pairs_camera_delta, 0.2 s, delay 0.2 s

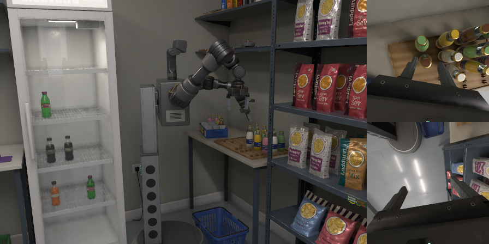R 317 -82 1893, 2 98 20, 91 -10 41, 110. L 533 -17 2603, 40 90 18, 0 20 -98, 52. Base. Camera 1499, -2 -98 -20

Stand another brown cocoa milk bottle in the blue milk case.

L: position x=+0 y=+10 z=+2 | base forward=+0 left=+0 turn_left=+0.0
